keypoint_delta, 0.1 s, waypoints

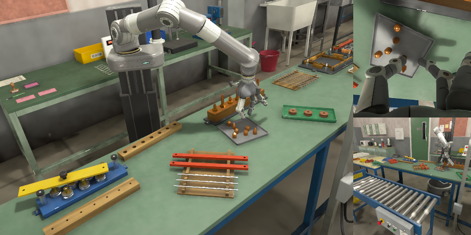R 284 719 1237, 0 100 0, 72 0 70, 28, tips 0 -27 176, 30 124 158, 0 24 178, -30 122 159. Base. Camera 801, -4 50 87, 100 9 0

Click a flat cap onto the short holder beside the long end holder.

R500496482497500509501500489t500500500i500500500m500500500r500504496 B500500501
